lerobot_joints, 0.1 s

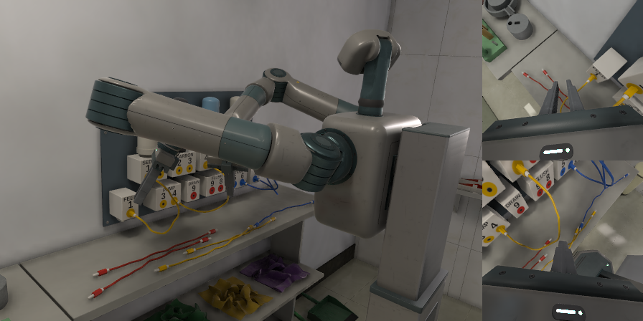R joints 111 -10 -106 105 -81 94 -14, 467 70 176, 25 -40 -88, -84 -54 0, 0. L joints 115 52 -116 126 -105 92 -54, 557 367 192, 27 38 -88, 82 -57 1, 21. Torso joints 726. Camera -341 969 590, 63 -74 -25, -75 -66 6
{"right_j1.pos": 110.9, "right_j2.pos": -9.5, "right_j3.pos": -106.1, "right_j4.pos": 104.8, "right_j5.pos": -80.7, "right_j6.pos": 94.0, "right_j7.pos": -13.6, "right_grip.pos": 0, "left_j1.pos": 114.9, "left_j2.pos": 52.4, "left_j3.pos": -116.4, "left_j4.pos": 125.9, "left_j5.pos": -104.6, "left_j6.pos": 92.5, "left_j7.pos": -53.6, "left_grip.pos": 16, "t1.pos": 725.5}

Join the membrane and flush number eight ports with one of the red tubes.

{"right_j1.pos": 107.5, "right_j2.pos": -13.3, "right_j3.pos": -108.7, "right_j4.pos": 100.7, "right_j5.pos": -77.7, "right_j6.pos": 93.9, "right_j7.pos": -2.9, "right_grip.pos": 0, "left_j1.pos": 112.4, "left_j2.pos": 54.4, "left_j3.pos": -119.6, "left_j4.pos": 123.3, "left_j5.pos": -106.9, "left_j6.pos": 93.2, "left_j7.pos": -47.2, "left_grip.pos": 16, "t1.pos": 724.6}
